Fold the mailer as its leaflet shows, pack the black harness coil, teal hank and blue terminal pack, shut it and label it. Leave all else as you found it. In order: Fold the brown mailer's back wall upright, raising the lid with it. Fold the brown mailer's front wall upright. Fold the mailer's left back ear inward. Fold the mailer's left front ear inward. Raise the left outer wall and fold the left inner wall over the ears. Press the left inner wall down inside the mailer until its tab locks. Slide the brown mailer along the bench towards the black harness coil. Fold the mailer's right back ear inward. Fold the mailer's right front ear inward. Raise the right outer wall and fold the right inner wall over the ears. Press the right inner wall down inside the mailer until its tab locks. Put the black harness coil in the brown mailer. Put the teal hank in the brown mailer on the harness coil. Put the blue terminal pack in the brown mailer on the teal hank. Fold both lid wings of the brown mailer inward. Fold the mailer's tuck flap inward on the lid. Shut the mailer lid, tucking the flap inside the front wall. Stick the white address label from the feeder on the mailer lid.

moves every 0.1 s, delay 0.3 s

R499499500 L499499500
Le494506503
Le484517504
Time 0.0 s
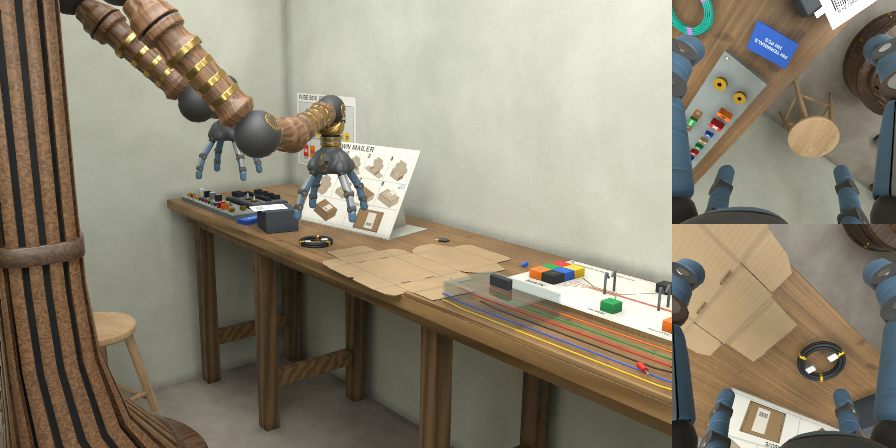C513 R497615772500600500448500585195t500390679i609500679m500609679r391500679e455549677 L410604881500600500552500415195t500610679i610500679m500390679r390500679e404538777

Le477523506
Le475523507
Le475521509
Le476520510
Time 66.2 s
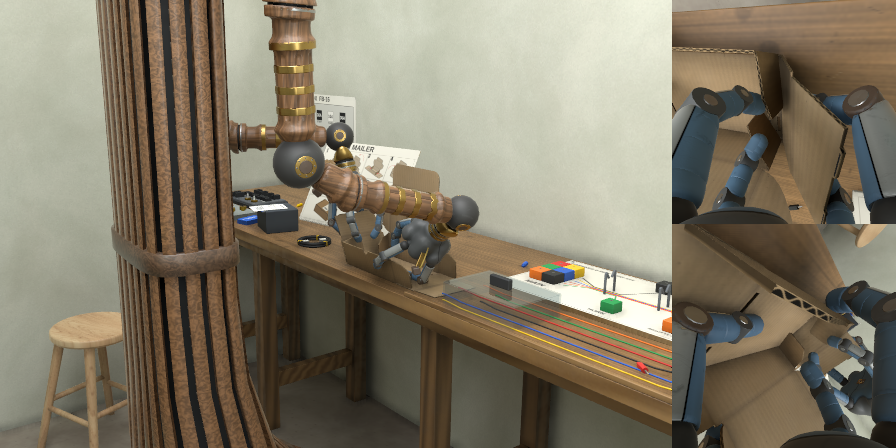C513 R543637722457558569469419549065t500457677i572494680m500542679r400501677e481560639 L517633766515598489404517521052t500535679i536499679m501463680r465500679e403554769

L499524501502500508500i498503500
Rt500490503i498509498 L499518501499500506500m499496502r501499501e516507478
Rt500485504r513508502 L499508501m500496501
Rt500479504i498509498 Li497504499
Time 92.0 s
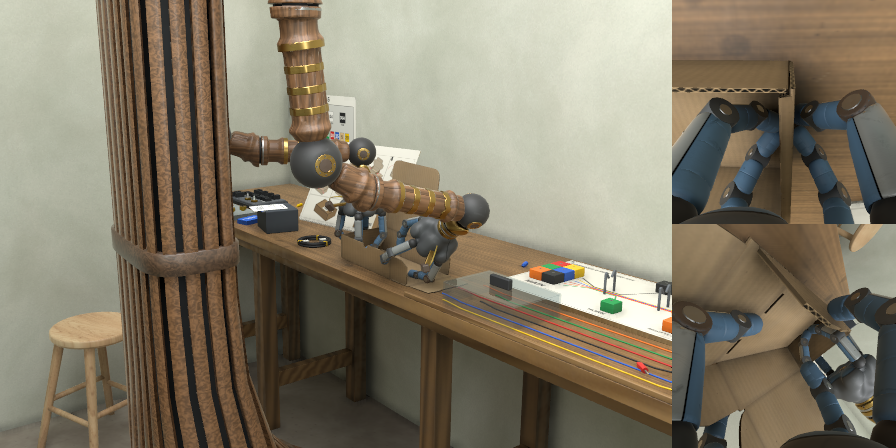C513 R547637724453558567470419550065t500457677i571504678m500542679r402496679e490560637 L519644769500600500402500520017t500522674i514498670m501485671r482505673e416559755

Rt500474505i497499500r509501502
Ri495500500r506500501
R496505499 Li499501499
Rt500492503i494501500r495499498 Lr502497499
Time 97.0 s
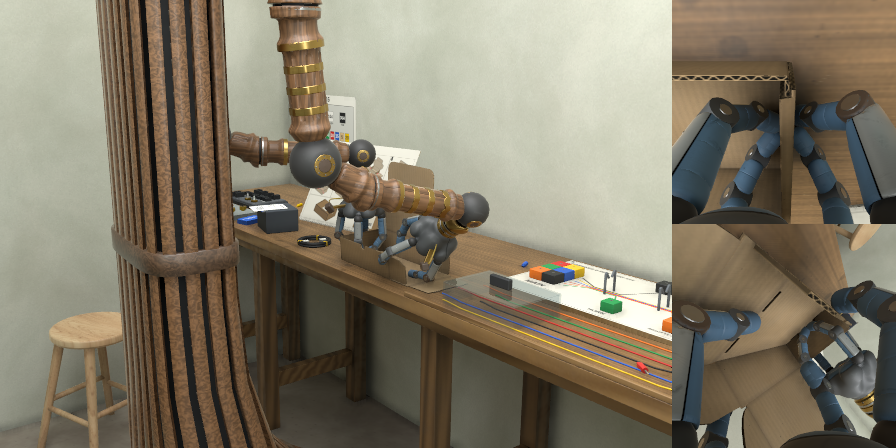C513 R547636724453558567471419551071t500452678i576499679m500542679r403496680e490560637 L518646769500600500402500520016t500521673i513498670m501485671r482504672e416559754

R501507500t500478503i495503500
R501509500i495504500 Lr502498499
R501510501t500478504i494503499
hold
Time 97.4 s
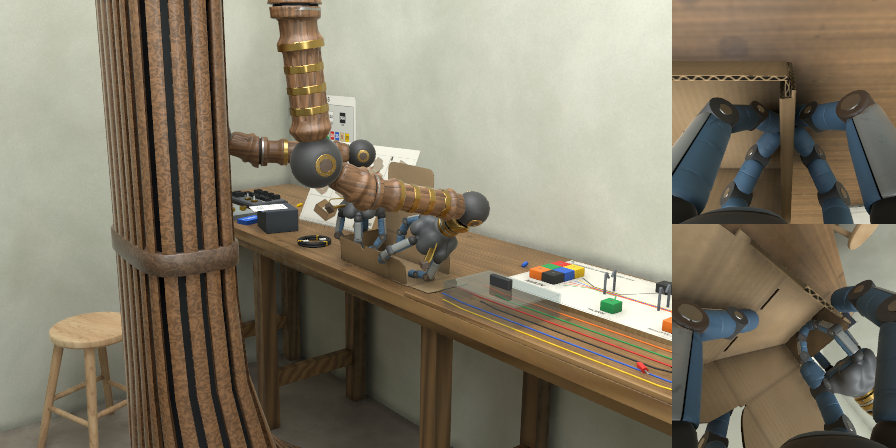C513 R547636724453558567472419551071t500452678i576500679m500542679r404496680e491560637 L518646769500600500402500520016t500521673i513498670m501485671r482504672e417559754

hold
hold
Lt500504503i508502506m499492505r496495503
Lt500497499i498502500m499504499r507496497
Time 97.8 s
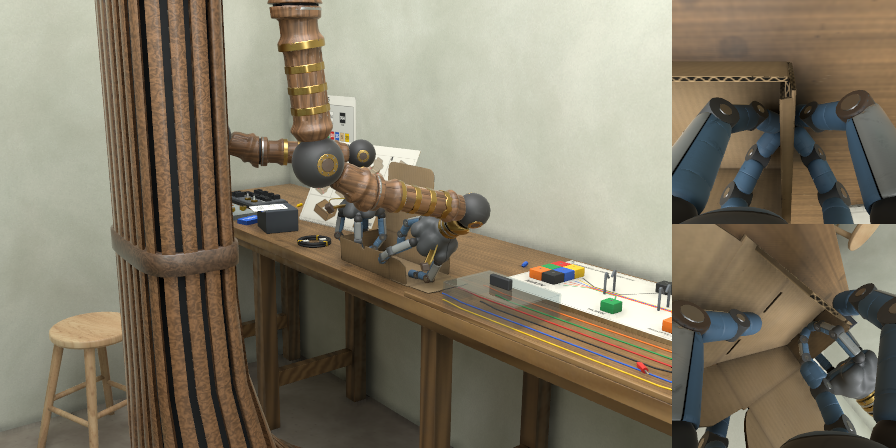C513 R547637724453558566472419551066t500456677i575503679m500542679r404496680e491560637 L518646769500600500402500520016t500521673i513498670m501485671r482504672e417559754

Lt500489494i485502491m499516491r518496489
L500500499t500486492i479501486m499520488r521497487
Lt500487493i483500489m499515491r521498487
Lm499514492r520498488
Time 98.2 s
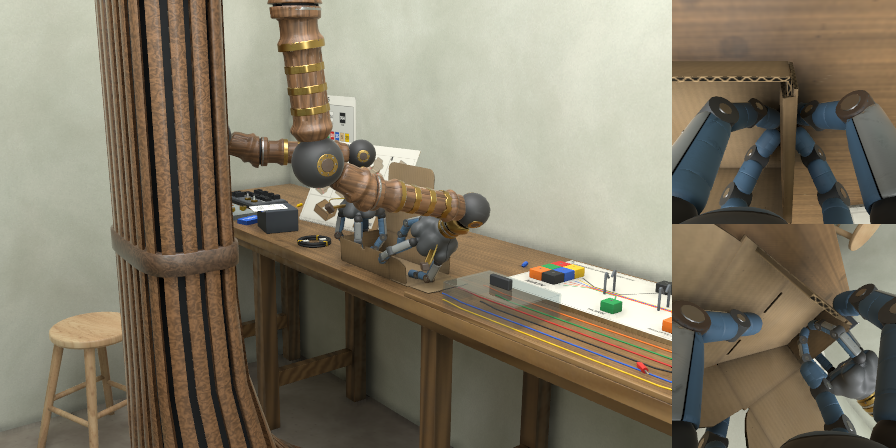C513 R547637724453558566472419552066t500456677i575503679m500542679r404496680e491560637 L518646769500600501402500520015t500521674i513499671m501487671r483503673e417559754

hold
Li483501489r518496489
hold
hold
L501499499
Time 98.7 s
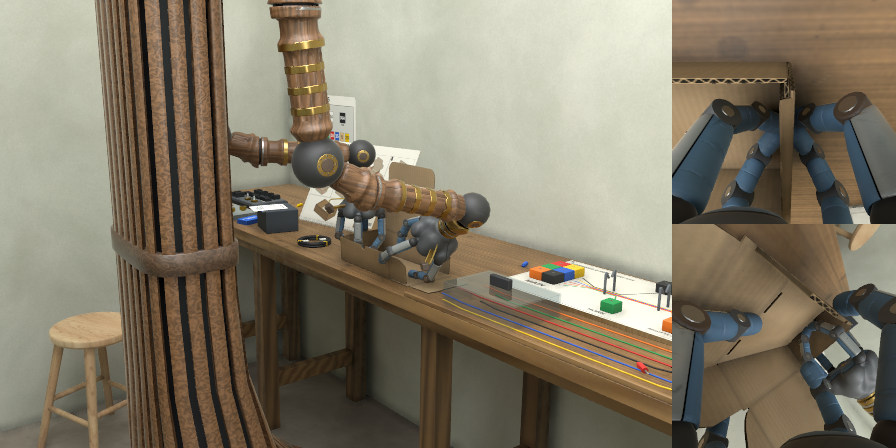C513 R547637724453558566472419552066t500456677i575503679m500542679r404496680e491560637 L518646769500600500402500520013t500519674i512498671m501487672r485504672e417559754

L500500500501499501500
L500501499503499502500
L501503498504500503500i482501488m499513492
L501504498505500504500
L501505498506500504500m499512493
L501506498506500504500
L501507498505500504500
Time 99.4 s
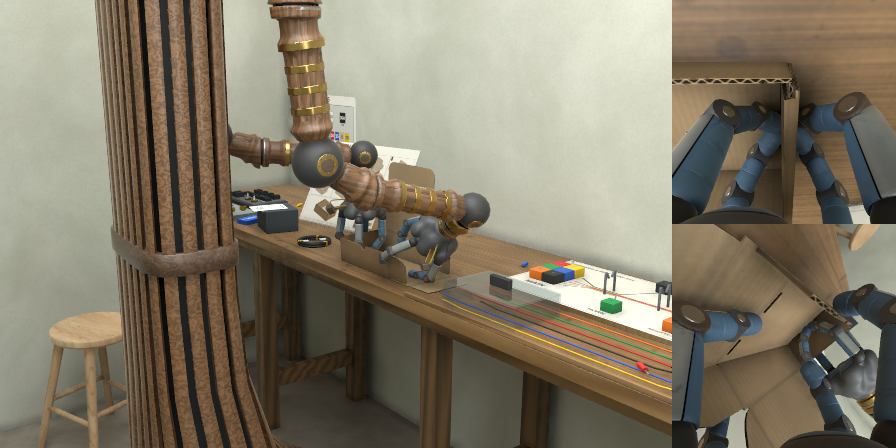C513 R547637724453558566472419552066t500456677i575503679m500542679r404496680e491560637 L518646769496600506402495519012t500519674i512498671m501487671r485504672e420559751

Lm500510495
Li486501491m499515491
hold
hold
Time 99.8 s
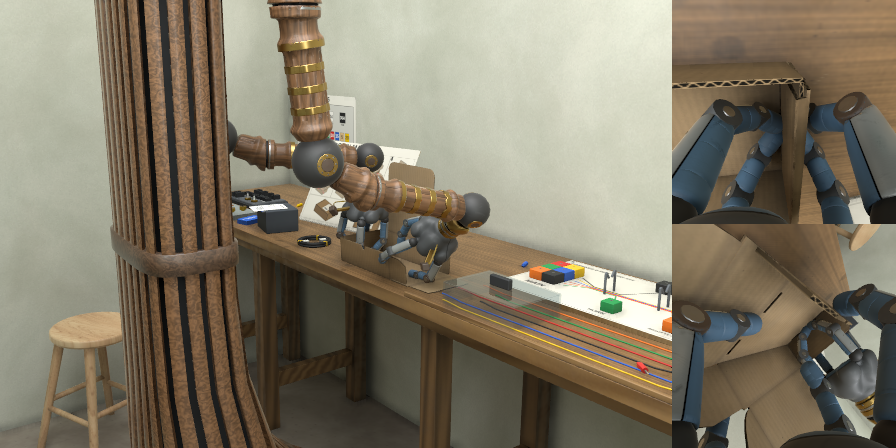C513 R547637724453558566472419551066t500456677i575503679m500542679r404496680e492560637 L518646769492599513402490519012t500520674i511499670m501488670r485505672e423560747

L500504499t500492496i491501495m500510495r512496493
L500502498t500498499i498500499m500502499r503499499
L500500498t500501500i501500500m500499500r499500500
L500500499t500501500i501500500m500499500r499500500
L500500499t500501500i501500500m500498500r499499500
Lt500502499i502500500m500498500r498499499
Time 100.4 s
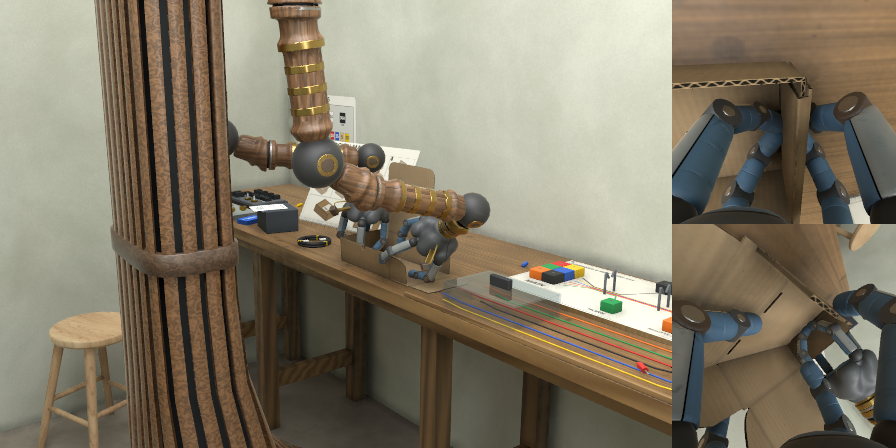C513 R547637724453558566472419552066t500456677i575504679m500542679r404496680e491560637 L518646769492599513402489519015t500521675i513499671m501487671r484506673e423560747

Lt500509501i512500503m500489503r489497502
Lt500519503i525501506m499480506r478495504
Lt500519504i530501508m499474508r477494505
Lt500509502i531502508m499472508r487497503
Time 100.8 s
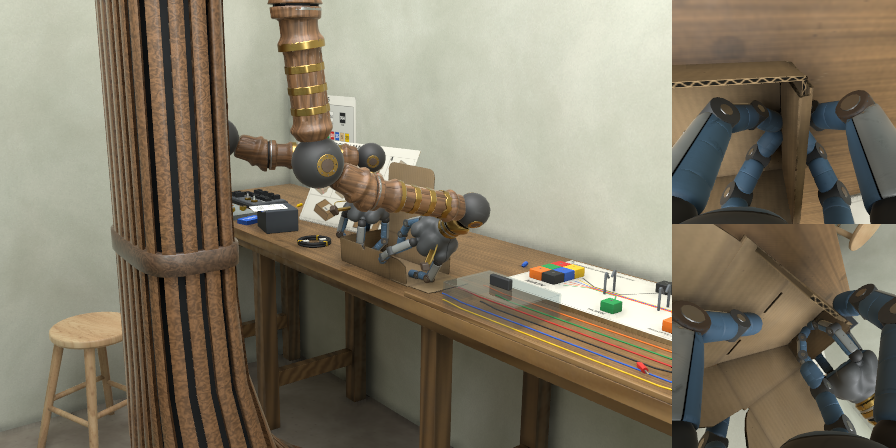C513 R547637724453558566472419551066t500456677i575503679m500542679r404496680e491560637 L519646769492599513402489519019t500524674i514499671m501485671r481506673e423560746

L499503500t500501501i529501508m498473508
Li527501507m498474507r500500501
Li525501507m498476507r500500501
Li523501507m498477506
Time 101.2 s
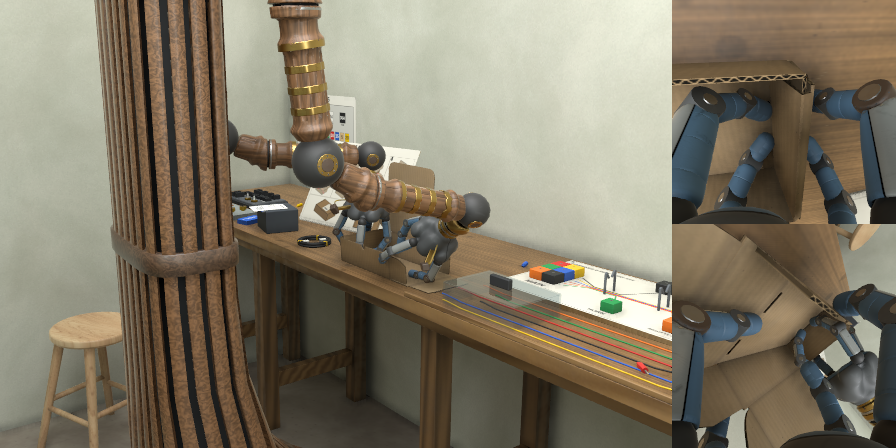C513 R547637724453558566472419551066t500456677i575503679m500542679r404496680e492560637 L519644769492599512402490519055t500542678i536500675m501467675r460500678e423560747

Li522500507m498477506
Li521500507m499479507
Li520500507m499480507
Li520499507
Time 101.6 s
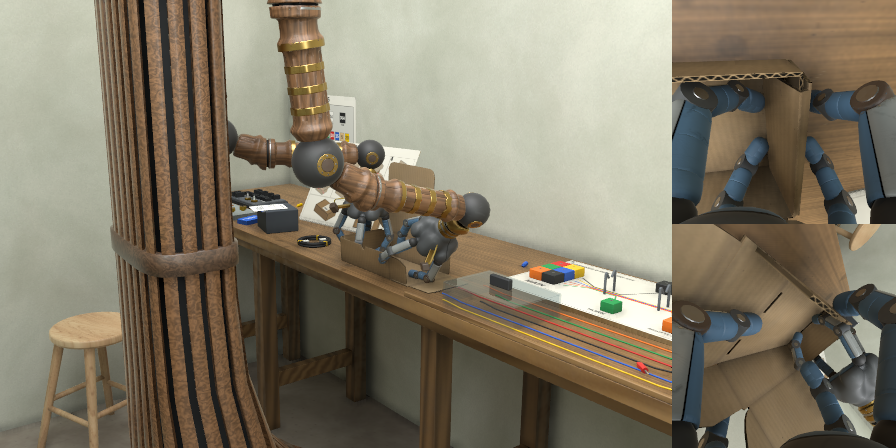C513 R547637724453558566472419551066t500456677i575503679m500542679r404496680e492560637 L519644769493599512402490519063t500541679i542501676m499459677r459500679e422560747

Li519499507m500482506
Li518499507
L499509501i517499506m501484505
L499508502m501485505
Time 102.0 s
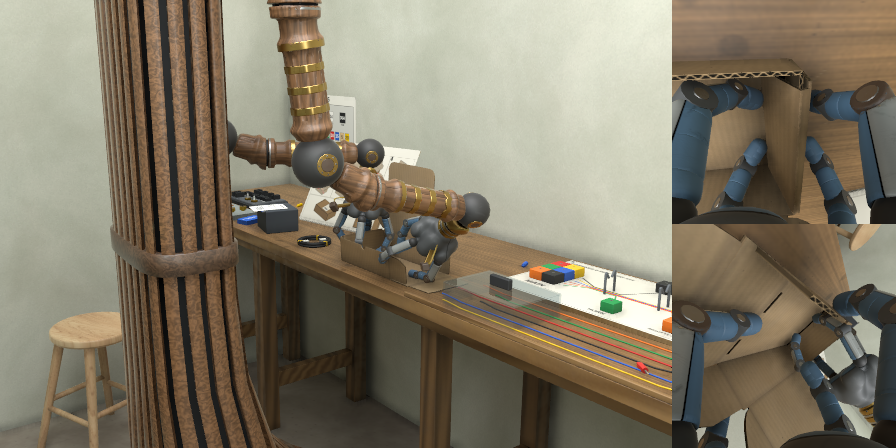C513 R547637724453558566472419551066t500456677i575503679m500542679r404496679e492560637 L519643769493599511402491519065t500541679i544501678m499456679r459500679e422560748

L499506502i516498505m501487504
L499505502i515498504m500489504
Li513498503m500491503
Li511499502m499493502
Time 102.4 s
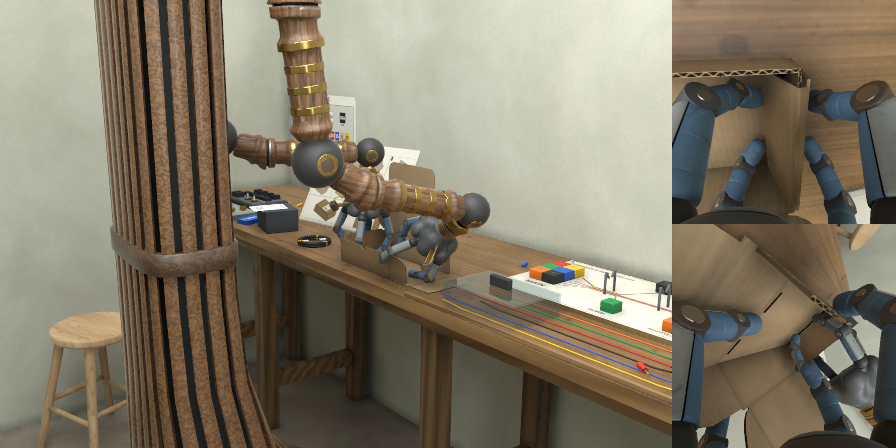C513 R547637724453558566472419551066t500456677i575504679m500542679r404496679e492560637 L519643769493599511402491519067t500541679i545501681m500454681r459500679e422560747

Li509499502m499494502
Li507498502m499495501
Lt500494500i488500497m499512497r506500500
Li488499497
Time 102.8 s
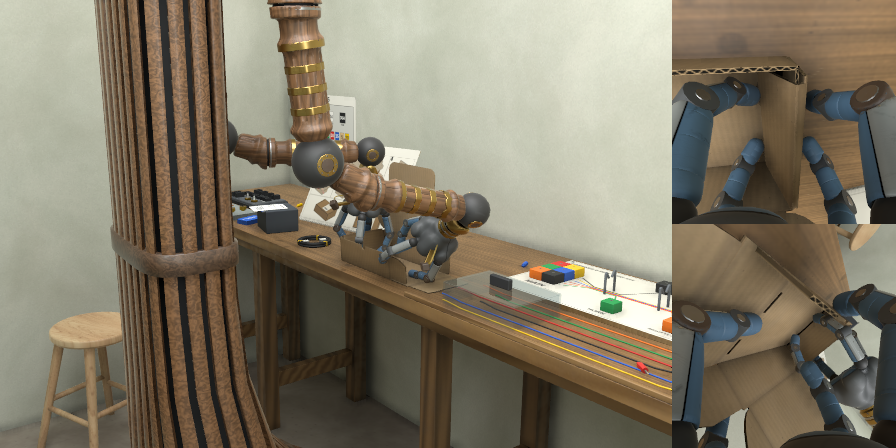C513 R547637724453558566472419551066t500456677i575504679m500542679r403496679e492560637 L519642769493599511402491519068t500541679i548500681m500453681r459500679e422560747

hold
L498504502i497499500m500502500
Li501501501m499499501
Li502502501m498499501
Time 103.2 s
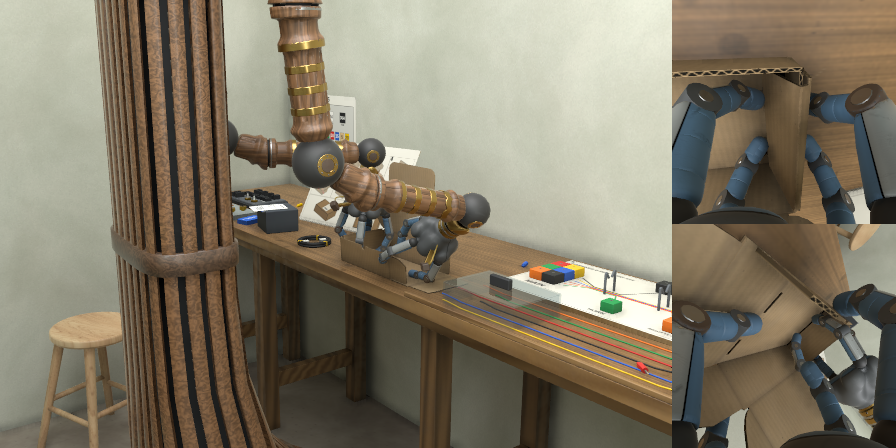C513 R547637724453558566472419551066t500456677i575504679m500542679r403496679e491560637 L519643769492599512402490519054t500535679i538500679m500462679r465500679e423560747

Li501503500m497499500
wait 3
L498499503499499499500
L497494503496499497500
L497491503495500496500i498501499m499502499e487498519
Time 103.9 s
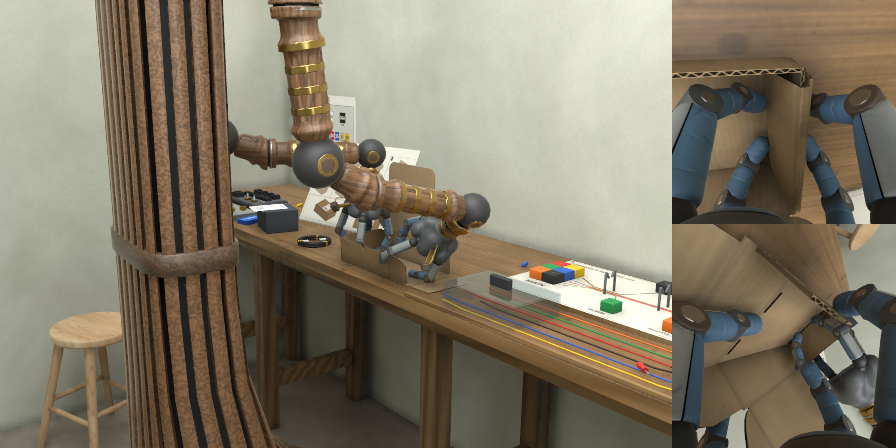C513 R547637724453558566472419551066t500456677i575504679m500542679r403496679e491560637 L519643769492599512402490519054t500535679i538501678m499462679r465500679e423560747

L498491503495500495500i495500498m499505498
L499492503497500493500i494500498m499507498
L499492502500500492500i493500498m499507498
L499493501503501491500i494500498m499506498
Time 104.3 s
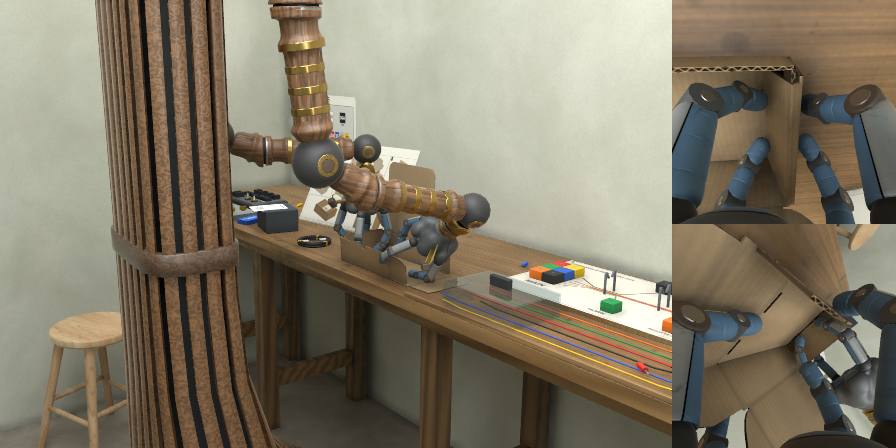C513 R547637724453558566472419551066t500456677i575503679m500542679r404496679e491560637 L519640770499600505402499519052t500535679i537502678m497463678r465500679e418559754

L500494501505501489500i494500498m500505498
L500495501507500488500
L500495500508500488500
L501495500508500488500
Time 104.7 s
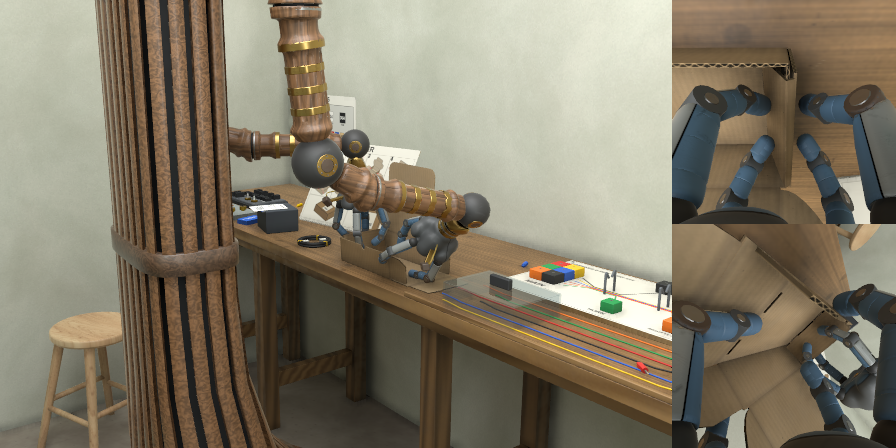C513 R547637724453558566472419551066t500456677i575503679m500542679r403496679e491560637 L520637770514598510403512520046t500535679i532501677m497470676r465500679e408556763

L501495500508500487500e478490516
L501495500509500487500e479491514
L501496500509500487500e482493509
L501496500509500487500
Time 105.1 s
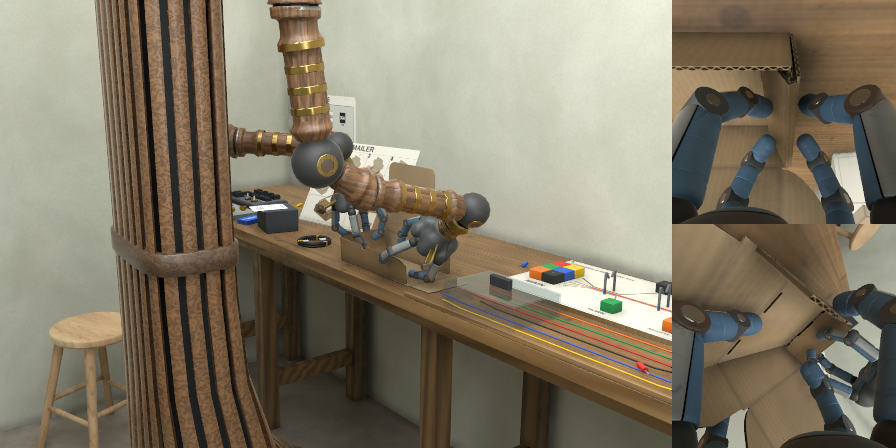C513 R547637724453558566472419551066t500456677i575503679m500542679r403496679e491560637 L521634770530593521406526522045t500535679i531501676m497470676r465500679e398553770

L501496500509501487500
L501496499509501488500
L501496500509500488500
L502496500509500487500
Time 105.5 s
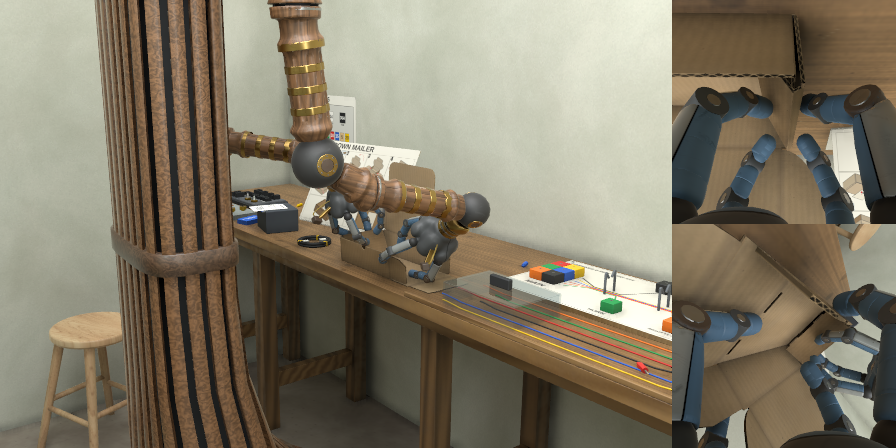C513 R547637724453558566472419551066t500456677i575503679m500542679r403496679e491560637 L522632771548581532413541527045t500535679i530501676m497471676r465500679e390550773

L502496500508500488500
L501498499505500493500
L501500499502500497500
Lt500499500
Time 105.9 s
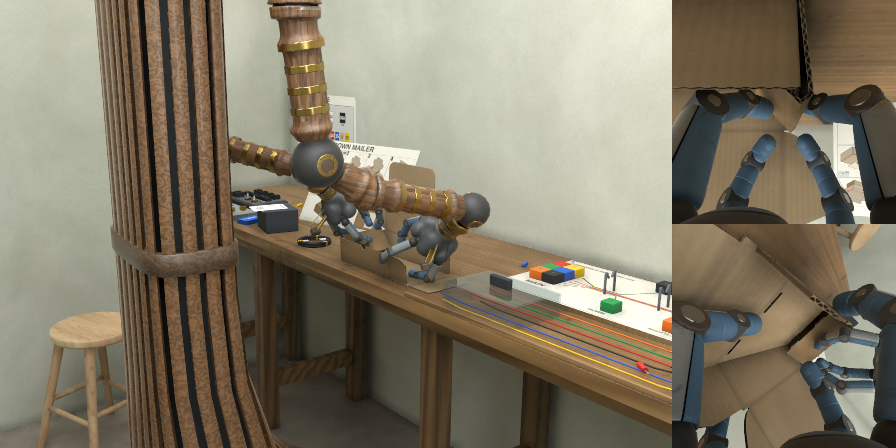C513 R547637724453558566472419551066t500456677i575503679m500542679r403496679e491560637 L523629771563565542422554533045t500535679i529501676m497471676r465500679e386549771

L500500500t500497500
Lm503506501
Lt500496500m503506500
Lt500496499m502512494
L501500500t500496498m501512494
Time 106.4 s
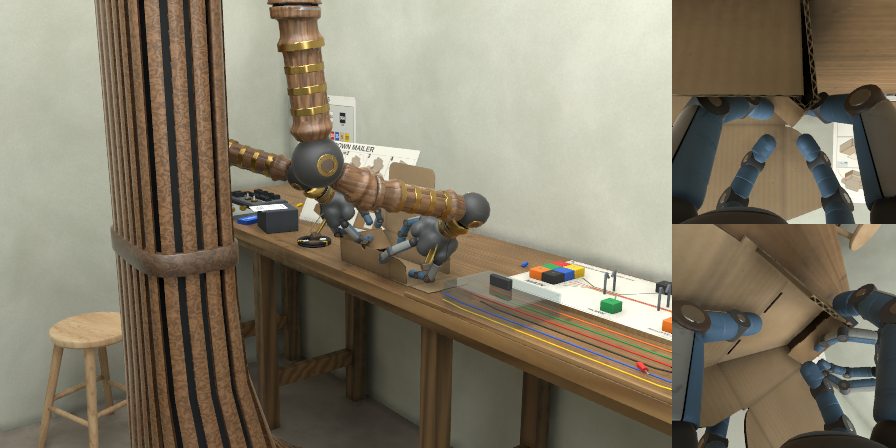C513 R547637724453559566472419551066t500456677i575503679m500542679r403496679e491560637 L523629771564564543423554533045t500535679i529501675m497471676r465500679e385549770

Lt500497497m500512493
Lt500499497m500511493
Lt500500498m500511493
Lt500501499m500511492
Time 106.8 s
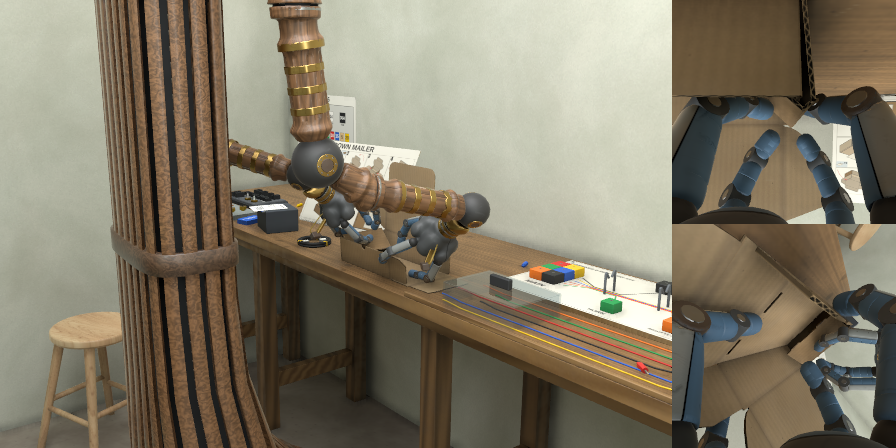C513 R547637724453559566472419551066t500456677i575503679m500542679r403496679e491560637 L523629771564564543423554533030t500533679i529501676m500484671r465500679e385549770

Lt500501501m500510492
hold
hold
hold
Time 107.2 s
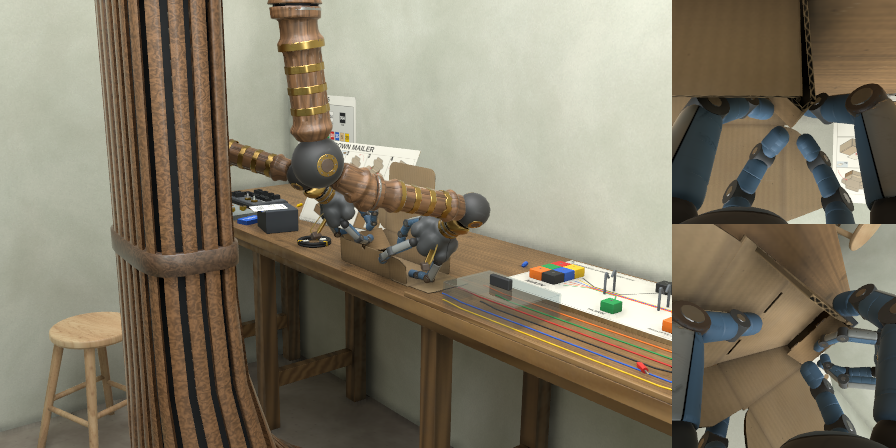C513 R547637724453558566472419551066t500456677i575503679m500542679r403496679e491560637 L523629771564564543423554533017t500535678i529501675m500499661r465500679e385549770

L499502500496500506500e505499506
L498503500492500512500
L498504500491500514500t500499501m500509491
L498504500491500513500
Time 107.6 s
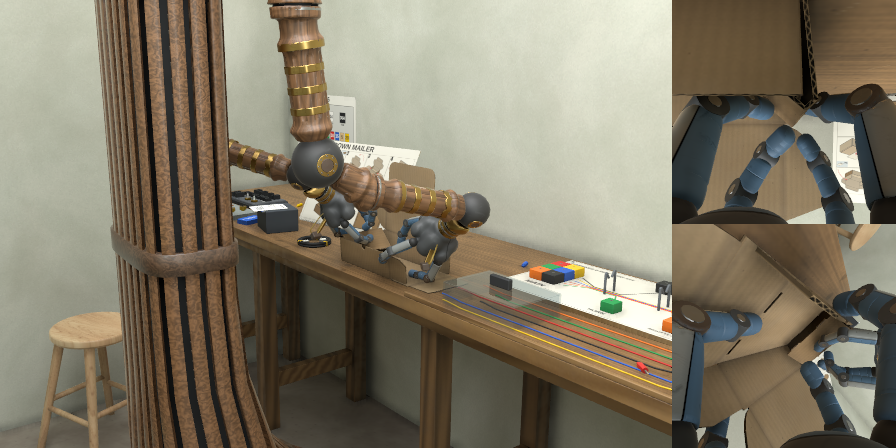C513 R547637724453558566472419551066t500456677i575503679m500542679r403496679e491560637 L523630771562567541421552532014t500536678i528500675m500502658r465500679e386549771

L498504500491500513500m500509490
L498505501491500514500m500508490e516505501
L497505501491500514500m501508490
L497505501491500514500m501507490
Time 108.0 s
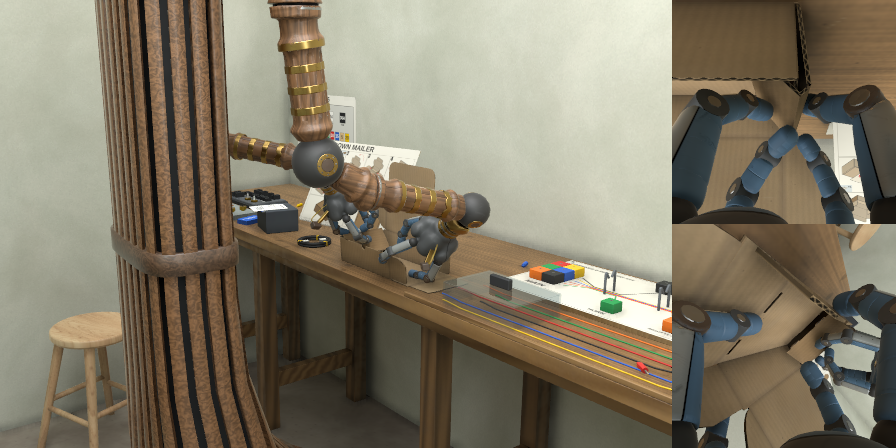C513 R547637724453558566472419551066t500456677i575503679m500542679r403496679e491560637 L522631771549581532413541527008t500535679i528499675m500507652r465500679e391550772

L498504501491500514500m500507489
L499504500491500514500m500506489
L499504500491500513500m500506489e525508485
L498504500491500513500m500505489e526508483
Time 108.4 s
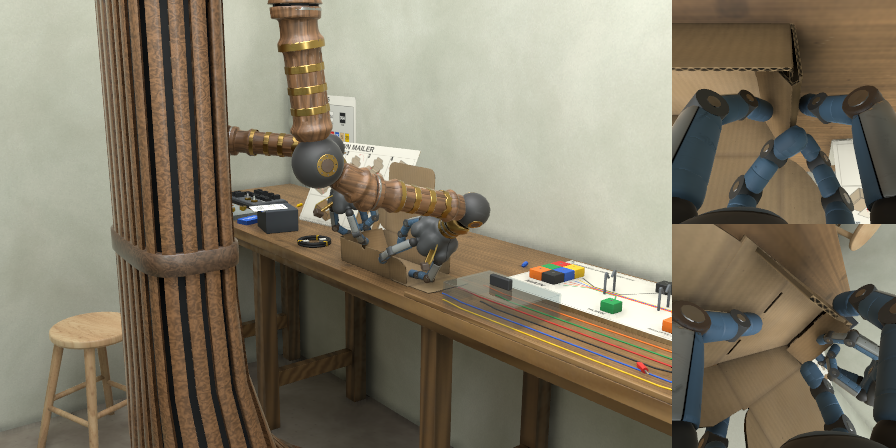C513 R547637724453559566472419552066t500456677i575504679m500542679r403496679e491560637 L520634771527594518405523522000t500535679i528499675m501518638r465500679e399553769

L498505501492500512500m500505489e527508480
L499505500493500510500m500504490
L499505500496500508500m500502492
L499505499498500505500m500501494
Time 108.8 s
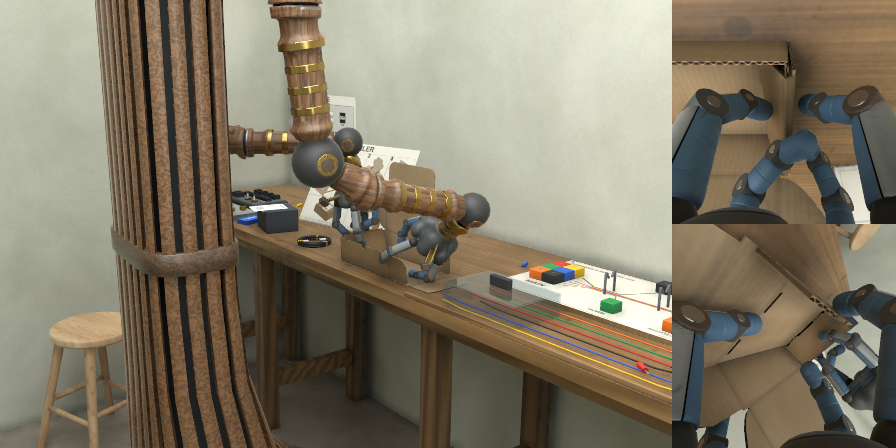C513 R547637724453558566472419551066t500456677i575504679m500542679r403496679e491560637 L519636770510599506402509520000t500535679i529500675m500524626r465500679e410557761

L499505500m500500495
L499506501
hold
hold
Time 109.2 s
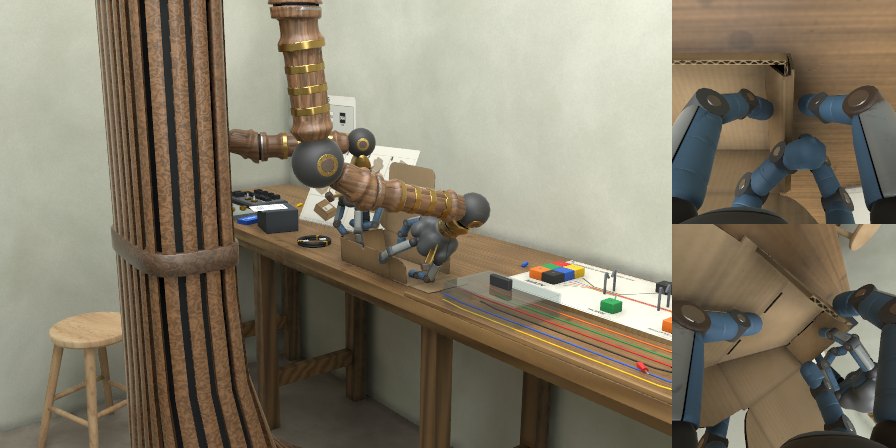C513 R547637724453558566472419551066t500456677i575504679m500542679r403496679e491560637 L519638770500600500402500520000t500535679i529500675m500526616r465500679e416559755

Lm499499500
hold
Lt500493502i495499501r506500501
Li494499500
Lt500493501i494499500r506500500
Lt500492501i494500500m501500500r506500500
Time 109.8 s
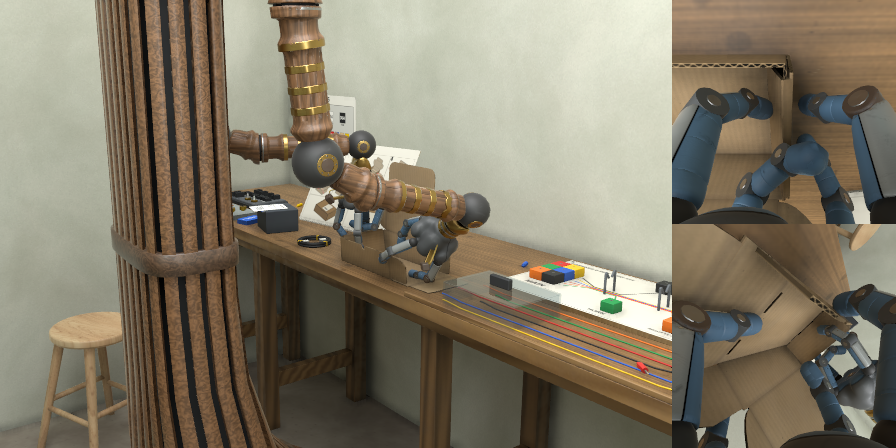C513 R547637724453558566472419551066t500456677i575504679m500542679r403496679e491560637 L519639770500600500402500520000t500534679i529501676m499526613r465500679e416559755

Lt500491500i494501500m501500501r506500500
Lt500489498m502501501r506500500
Lt500490497i494502500r506500500
Lt500485494i494503500r506500500
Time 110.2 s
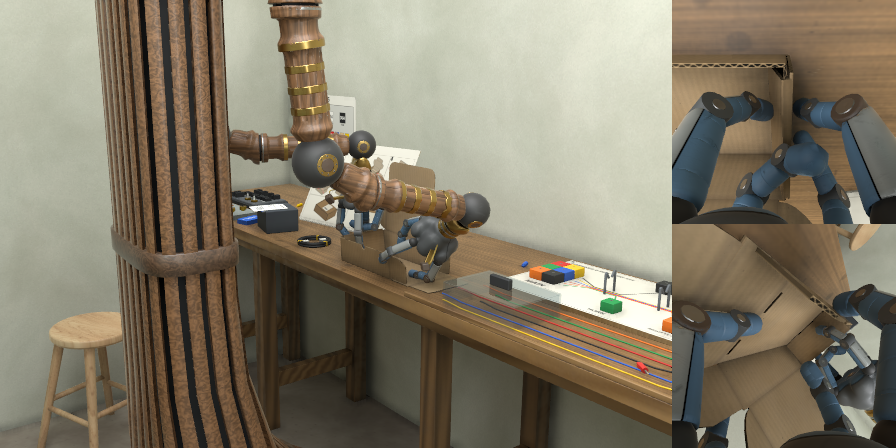C513 R547637724453558566472419551066t500456677i575504679m500542679r403496679e491560637 L519639770500600500402500520000t500522682i525499678m500526613r474500680e416559755

R499506501 L500500499t500484494i494503500m499500501r506500500
Lt500483492i494503500m499499500r506500500
Lt500483491i494503500r507500499
Lt500483488i494504499
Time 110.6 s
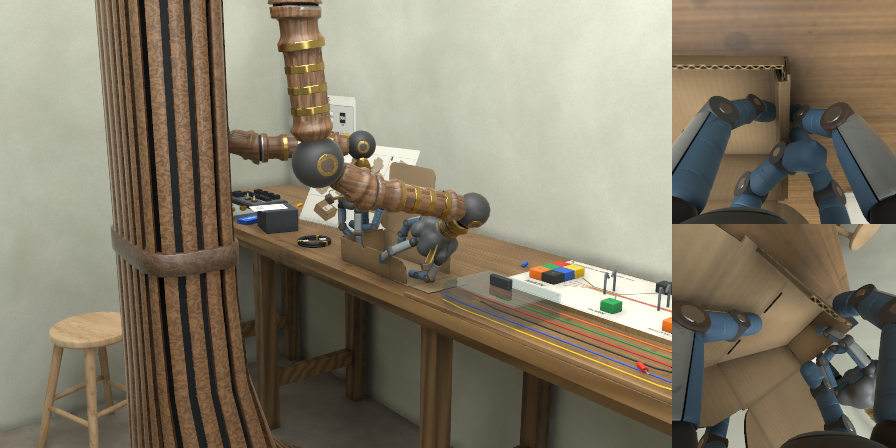C513 R547637724453559566472419551066t500456677i574504679m500542679r403496679e491560637 L518640771500600500402500519000t500514680i521500679m501526614r481500680e416559755

hold
hold
L502501497501500500500t500502500i494504499m499500500
L502503496501500501500t500504500i494506499
